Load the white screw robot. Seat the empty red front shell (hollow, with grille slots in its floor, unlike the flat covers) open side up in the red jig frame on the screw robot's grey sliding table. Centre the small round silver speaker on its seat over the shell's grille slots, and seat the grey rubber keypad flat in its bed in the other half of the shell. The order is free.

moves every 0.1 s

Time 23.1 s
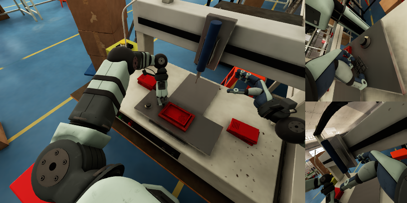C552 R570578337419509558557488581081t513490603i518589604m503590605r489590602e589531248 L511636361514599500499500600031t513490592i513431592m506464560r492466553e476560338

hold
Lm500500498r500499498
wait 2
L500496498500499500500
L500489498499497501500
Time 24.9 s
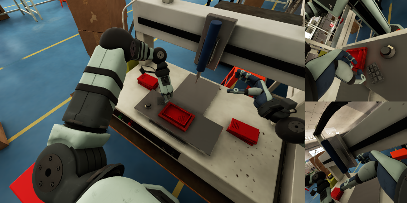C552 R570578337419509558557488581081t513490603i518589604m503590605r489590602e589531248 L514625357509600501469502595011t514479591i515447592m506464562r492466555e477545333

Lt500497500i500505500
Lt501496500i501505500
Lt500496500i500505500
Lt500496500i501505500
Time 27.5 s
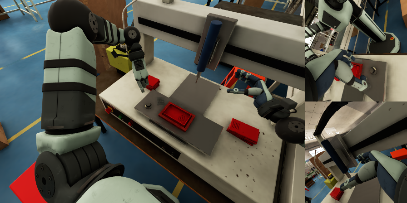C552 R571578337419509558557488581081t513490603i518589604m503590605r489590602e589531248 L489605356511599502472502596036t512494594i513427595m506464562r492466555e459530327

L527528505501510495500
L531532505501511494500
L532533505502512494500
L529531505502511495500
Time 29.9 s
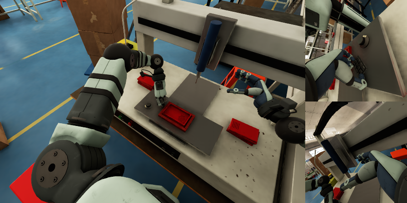C552 R570578337419509558557488581081t513490603i518589604m503590605r489590602e589531248 L511636361524597501498500600031t512490591i513431592m506464561r492466554e474558338

Lt501496499i501504499r500500497
Lm500500497
hold
Lt500497500r500499498
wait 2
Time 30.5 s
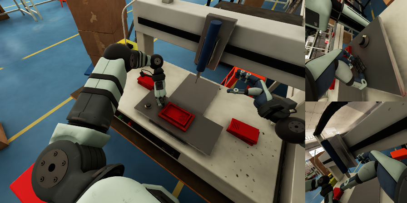C552 R570578337419509558557488581081t513490603i518589604m503590605r489590602e589531248 L511636361524597501498500600030t512490591i513431591m506464558r492466551e474558338

L500496498500499500500
L500489497500498501500
L500480497499493501500t501495499i501506499m500500499
L501474496499488501500t501494499
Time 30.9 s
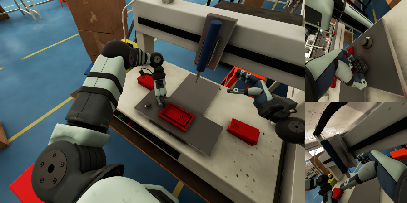C552 R570578336419509558557488581081t513490603i518589604m503590605r489590602e588531247 L511632361523597501494500600029t513489591i513432591m506464558r492465551e473554336

L504477491499484502500t501493499i501507499m500499498r500500499
L508483486499483502500r500499498
L512491483499482502500t500492498i500509498m500500498
L513497482499482502500m500500498r500499498
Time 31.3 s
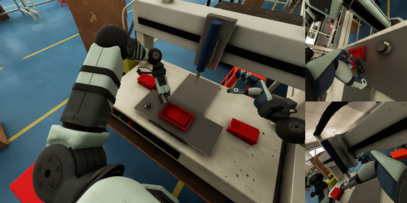C552 R570578337419509558557488581081t513490603i518589604m503590605r489590602e589531248 L514625357520598505470501595029t513489591i513432592m506463556r492465549e475542332

L514499480499482502500
L514500480500482502500
L514500480500481502500
L514500480499482502500i501510498m500499499r500500499
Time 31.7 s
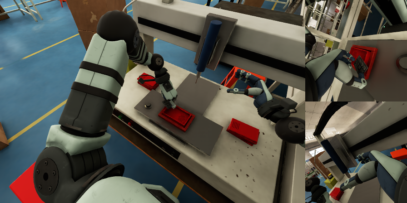C552 R570578337419509558557488581081t513490603i518589604m503590605r489590602e589531248 L520625349516598509446501584029t513488591i513431592m506463554r492464548e481533326

L514499480499482502500
L514500481499482502500e506486487
L513501482499483502500
L511502483499486501500
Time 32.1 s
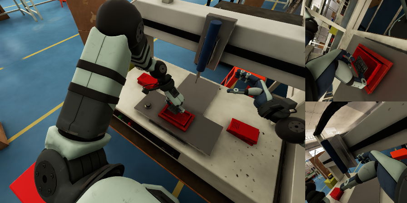C552 R570578337419509558557488581081t513490603i518589604m503590605r489590602e589531248 L526626342510599511426500568029t513488591i513431592m506462553r492464547e484527320

L508504488500490501500
L505506492500493501500
L502505496
L500503498
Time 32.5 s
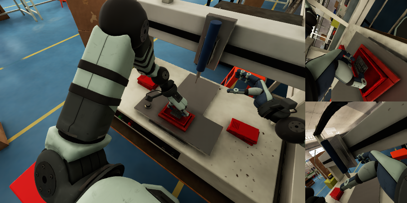C552 R570578337419509558557488581081t513490603i518589604m503590605r489590602e588531248 L528628338508599511419500559029t513488591i513431592m506462553r492464547e486526318

hold
hold
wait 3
L500499500
hold
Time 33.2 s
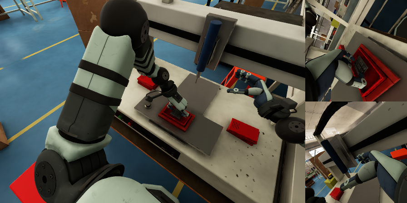C552 R570578337419509558557488581081t513490603i518589604m503590605r489590602e589531248 L528628339508599511419500559029t513488591i513431592m506462553r492464547e486526318

hold
hold
L501501500
L502504500500501500500
L501506500
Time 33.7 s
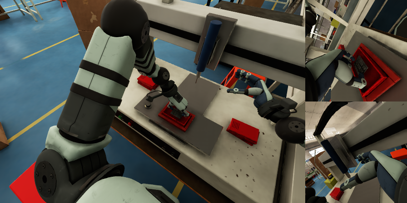C552 R571578337419509558557488581081t513490603i518589604m503590605r489590602e589531248 L529629339508599511420500560029t513488591i513431592m506462553r492464547e487527319

L500507499500501500500
L500507499
L500506499
L500503499
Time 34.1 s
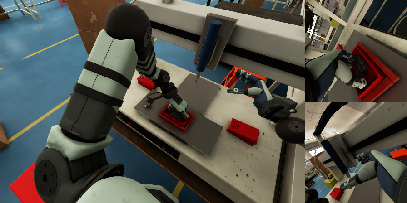C552 R570578337419509558557488581081t513490603i518589604m503590605r489590602e588531248 L529632339508599511420500560029t513488591i513431592m506462553r492464547e487529320

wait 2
Lt500496499i501505499
L499499499t500499500i500501500
Lt500501500i500499501
L500498499i500499502
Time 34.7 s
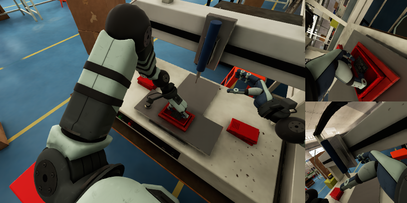C552 R570578337419509558557488581081t513490603i518589604m503590605r489590602e588531248 L529632339508599511420500560030t513489591i513431592m506462553r492464547e487529320

L500497499t500502500i500498502
L500495499t500503501m500501504r500501503
L499491499501500501500t500506504i500495504m500502506r500501504
L499487498503499504500t500509508i500492508m500501506r500500505
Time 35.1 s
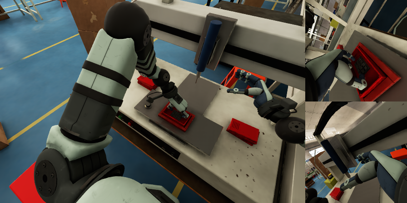C552 R570578337419509558557488581081t513490603i518589604m503590605r489590602e589531248 L529630339508599511420499560034t513492593i513428595m506463557r492465549e487528319

L499486497507498509500t500510510i500491510m500500505r500501505
L499488496509497512500t500510509i500491507r500501504
L498491497509497511500t501505505i500496503r500501503
L498494498507498509500t500501502m500500501
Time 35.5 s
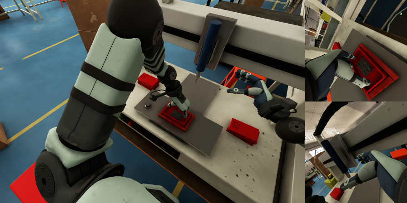C552 R570578337419509558557488581081t513490603i518589604m503590605r489590602e588531248 L528626339493597522419482556053t513504604i512415605m506463561r492466554e493521309

L498498499504499505500t499501500
L499501499t499501500
hold
L500500499500500500500
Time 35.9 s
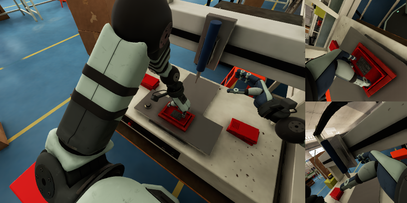C552 R571578337419509558557488581081t513490603i518589604m503590605r489590602e588531248 L527625338489596525420476555051t512505605i512419606m506463562r492466555e495520305

hold
hold
L498503501
L496506503
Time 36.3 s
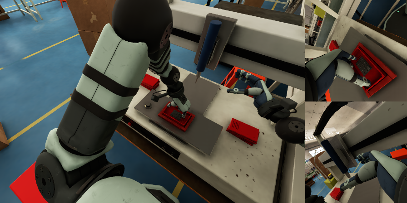C552 R570578337419509558557488581081t513490603i518589604m503590605r489590602e588531248 L527626339488596525420476555051t512505605i512419606m506463562r492466555e496520306

L494505504
L492502505
L491500505
L491499505
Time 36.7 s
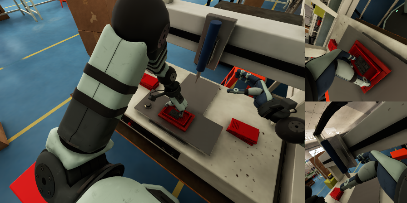C552 R570578337419509558557488581081t513490603i518589604m503590605r489590602e588531248 L524627341488596525420476555051t512505605i512419606m506463562r492466555e494521308

L492499504
L493499504
hold
hold
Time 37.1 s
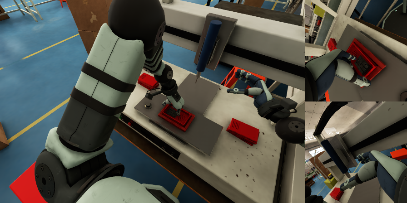C552 R570578337419509558557488581081t513490603i518589604m503590605r489590602e589531248 L522627343488596525420476555051t512505605i512419606m506463562r492466555e493521309

hold
L498499500
hold
L498499500
hold
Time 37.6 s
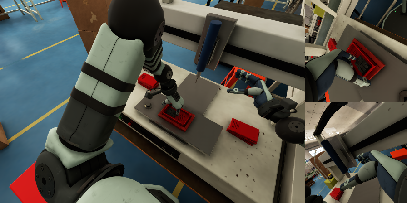C552 R570578337419509558557488581081t513490603i518589604m503590605r489590602e589531248 L521627343488596525420476555051t512505605i512419606m506463562r492466555e493521309

hold
hold
L501491498
L502481497
L503474496
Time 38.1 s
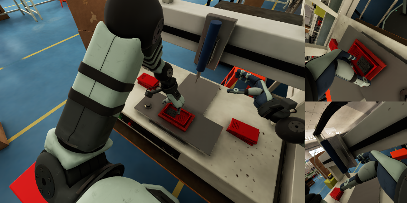C552 R570578337419509558557488581081t513490603i518589604m503590605r489590602e588531247 L522624343489596525420476555051t512505605i512419606m506463562r492466555e492519307

L503475496
L502484498
L501494499
hold
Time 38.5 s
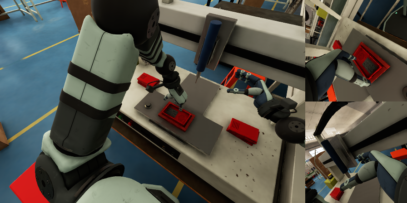C552 R571578337419509558557488581081t513490603i518589604m503590605r489590602e589531248 L523617342489596525420476555051t512505605i512419606m506463562r492466555e490516304

hold
hold
L499499499t500501500i500497499
Lt500502500i500495499
Lt500504499i500493498
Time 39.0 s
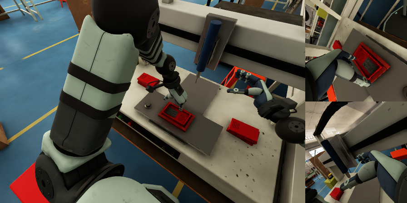C552 R571578337419509558557488581081t513490603i518589604m503590605r489590602e589531248 L523617342488596525420476555054t512507604i512417606m506463562r492466555e490516304

Lt500504499i500493498
hold
hold
hold
hold
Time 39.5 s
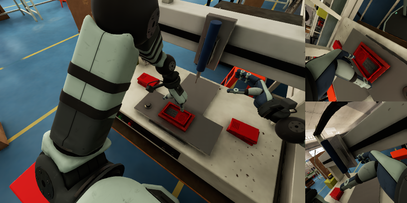C552 R571578337419509558557488581081t513490603i518589604m503590605r489590602e588531248 L523617342488596525420476555060t512510603i512412604m506463562r492466555e490516304

L496500501498496499500t500499500i500502500
L493500503495492498500t500496501i500505501
L489501506491488497500t500493501i500508501
L487501507489486497500t500490501i500509501
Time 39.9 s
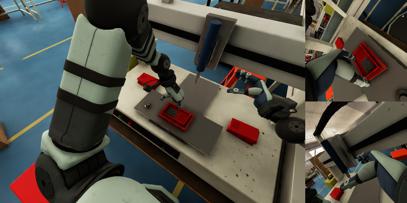C552 R570578337419509558557488581081t513490603i518589604m503590605r489590602e588531248 L520617343489598515413483546051t512504604i512419605m506463562r492466555e486516308

L486501508489485497500t500489500i500510500
L486501508489484497500t500489500i500510500
L486502508489484497500t500490500i500511500
L486502507489484496500t500495500i500505500
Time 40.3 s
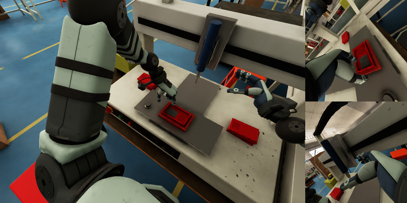C552 R571578337419509558557488581081t513490603i518589604m503590605r489590602e589531248 L514618346492600496404494527032t512491605i512432605m506463562r492466555e477519316

L486502507489485496500t500497500i500504500
L486501507489485496500t500498500i500502500
L486501508489485497500t500497500
L486502507489484497500t500498500i500503500
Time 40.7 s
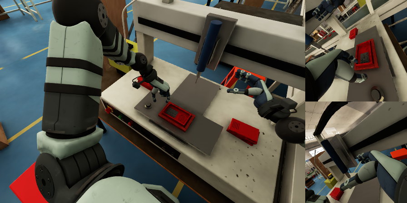C552 R571578337419509558557488581081t513490603i518589604m503590605r489590602e589531248 L509619349501598479400502505027t512489605i512434605m506463562r492466555e466523322

L486502507488484497500t501493499i501508499m500500499r500500499
L486502507488485496500t501500500i500501500m500500501r500500501
L486502507489485496500t500501500i500497500
L486502506489485497500t500502500r500500501
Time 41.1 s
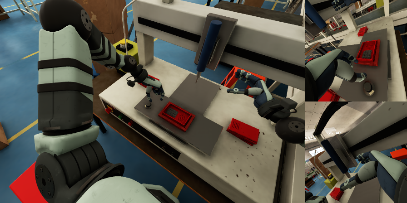C552 R571578337419509558557488581081t513490603i518589604m503590605r489590602e589531247 L504620352513592464402506482025t513487604i513436605m506463563r492466556e455528326

L486502506489484497500i500498500
L485502506489484497500
L486502506489485497500
L486502506489485497500
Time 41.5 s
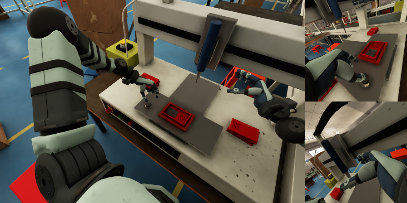C552 R571578337419509558557488581081t513490603i518589604m503590605r489590602e589531248 L498621355526584453409506460026t513487604i513434605m506463563r492466556e445533327

L486502506489484496500
L485502506489484496500
L486502505490486497500
L488502505491487498500
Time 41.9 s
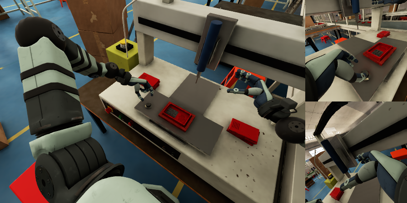C552 R571578337419509558557488581081t513490603i518589604m503590605r489590602e589531248 L493622357541575448420502440026t513487604i513434605m506463563r492466556e436537327

L492501503493490498500
L495500501496494498500
L497499500498497499500
hold
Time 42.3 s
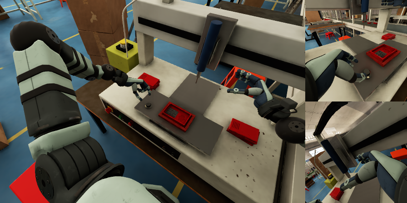C552 R571578337419509558557488581081t513490603i518589604m503590605r489590602e589531248 L491623358547571447425500433026t513487604i513434605m506463563r492466556e432539327

L500499499
hold
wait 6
L505505493
L508510487500499500500
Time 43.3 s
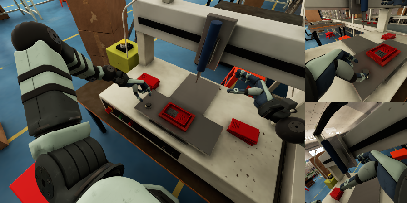C552 R571578337419509558557488581081t513490603i518589604m503590605r489590602e589531248 L492624357547571447425500433026t513487604i513434605m506463563r492466556e432540327

L509514487
L507514490
L504514493
L502512495
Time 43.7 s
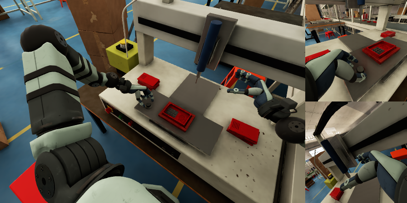C552 R571578337419509558557488581081t513490603i518589604m503590605r489590602e589531248 L494630354547571448426500433026t513487604i513434605m506463563r492466556e434542329

L501507497
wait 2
Lt500498500i500502500
Lt500495500i500505500
hold
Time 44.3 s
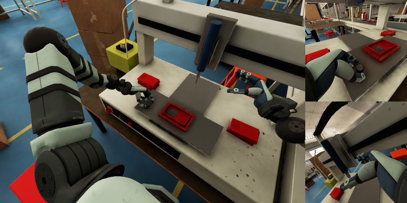C552 R571578337419509558557488581081t513490603i518589604m503590605r489590602e589531248 L495632353547571448426500433023t513486604i513437605m506463563r492466556e434544330

Lt500496500i500505500
Lt500496500i500504500
Lt500496500i500504500
Lt500496500i500504500
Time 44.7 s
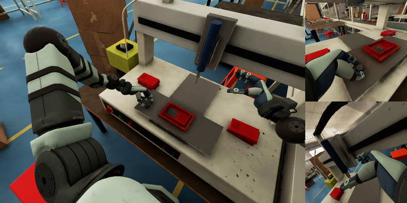C552 R571578337419509558557488581081t513490603i518589604m503590605r489590602e589531248 L495632353547571448426500433016t513481604i513442605m506463563r492466556e434543330

Lt500496500i500504500
Lt500496500i500504500
Lt499496500i500505500
Lt500498499i501503499m500500499r500500499
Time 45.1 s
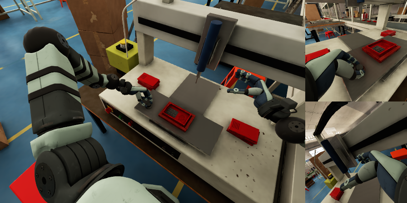C552 R571578337419509558557488581081t513490603i518589604m503590605r489590602e589531248 L495632353547571448426500433011t513478605i513445606m506463563r492466556e434543330

Lt500492498i501508498m500500498r500500498
Lt501487496i502513496m500500497r500500497
Lt501486496i502513496
Lt501485496i502514496m500500497r500500498
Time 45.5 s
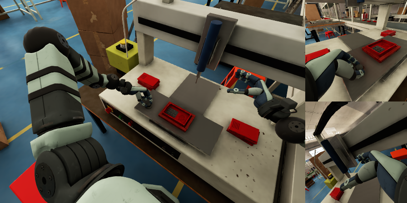C552 R571578337419509558557488581081t513490603i518589604m503590605r489590602e589531248 L495632353547571448426500433009t513477604i513447605m506463560r492466553e434543329

Lr500500498
Lm500500497r500500498
Li502514495r500500498
hold
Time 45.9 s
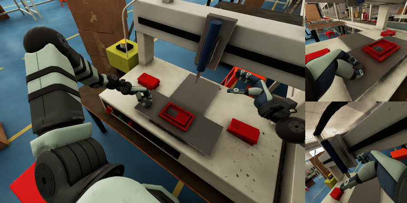C552 R571578337419509558557488581081t513490603i518589604m503590605r489590602e589531248 L495632353547571448426500433009t513476604i513447605m506463557r492466551e434543330

L500498499m500500497r500500498
L500493499
L501485498
L506475496t502486496m500499498r500499498
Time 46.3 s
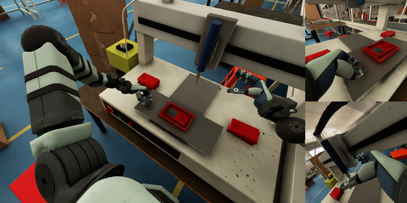C552 R571578337419509558557488581081t513490603i518589604m503590605r489590602e589531247 L495629353547571448426500433009t513477604i513447605m506463554r492466549e434541328

L514470492
L528479485
L541492479
L547500476i502513496r500499499
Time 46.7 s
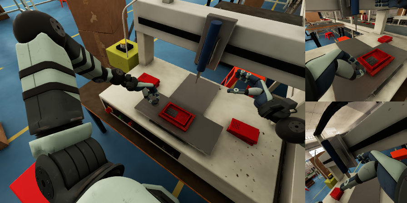C552 R571578337419509558557488581081t513490603i518589604m503590605r489590602e589531248 L505621349547571448426500433010t513477604i513447605m506462553r492465547e439534327

L548501476
L547501476
L545501476
L538503479
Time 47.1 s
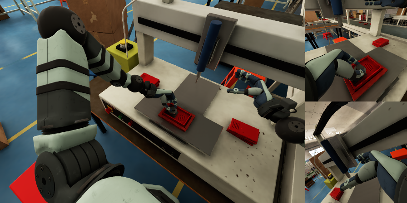C552 R571578337419509558557488581081t513490603i518589604m503590605r489590602e589531248 L525622339547571448426500433010t513477604i513447605m506462553r492464546e451533329

L529506484500500500500
L516510491
L507513496
L501510498
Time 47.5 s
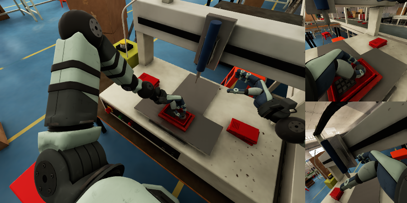C552 R571578337419509558557488581081t513490603i518589604m503590605r489590602e589531248 L533626335547571448426500433010t513477604i513447605m506462553r492464546e458536331

hold
hold
L500499499
hold
hold
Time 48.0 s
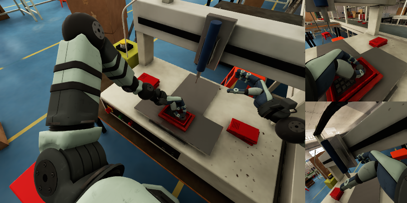C552 R571578337419509558557488581081t513490603i518589604m503590605r489590602e589531248 L533627335547571448426500433010t513477604i513447605m506462553r492464546e459537332

L499502499
L499504498
L499504498
L500502498
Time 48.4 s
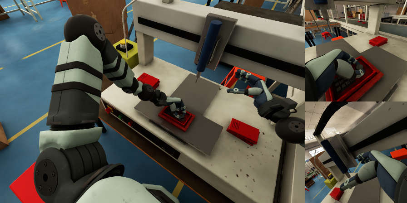C552 R571578337419509558557488581081t513490603i518589604m503590605r489590602e589531248 L533629335547571448426500433010t513477604i513447605m506462553r492464546e459538332

hold
L500500499
hold
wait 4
L499500499
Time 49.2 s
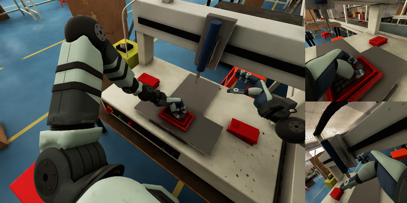C552 R571578337419509558557488581081t513490603i518589604m503590605r489590602e589531248 L533629335547571448426500433010t513477604i513447605m506462553r492464546e459538332

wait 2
L500500499
hold
Lt500493498i501507498
Lt499500500i500500501
Lt500501500i500499500
hold
Lt500501500i500499499
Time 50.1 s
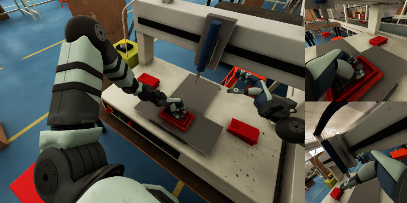C552 R571578337419509558557488581081t513490603i518589604m503590605r489590602e589531248 L533629335547571448426500433013t513478604i513445606m506462553r492464546e459538332

hold
Lt500505500i500495500
Li500495500m500501504r500501504
Lt500503500m500502506
